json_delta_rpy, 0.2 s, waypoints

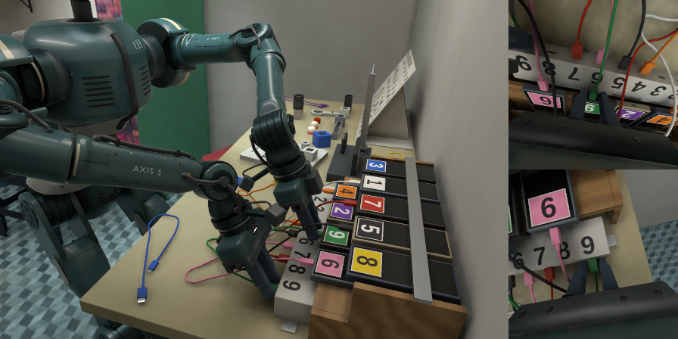R 597 -118 41, 45 12 -88, 25 -97 0, 24. L 613 15 83, 39 13 -91, -26 96 3, 23. Base. Camera 837 -541 503, -49 75 -45, 84 55 1

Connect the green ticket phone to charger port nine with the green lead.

{"right": {"position": {"x": -1.2, "y": 0.0, "z": -0.1}, "rotation": {"roll": 0.1, "pitch": -0.9, "yaw": 0.2}, "grip": 0.25}, "left": {"position": {"x": -0.6, "y": -0.7, "z": 0.8}, "rotation": {"roll": -0.1, "pitch": -0.5, "yaw": -0.2}, "grip": 0.22}}
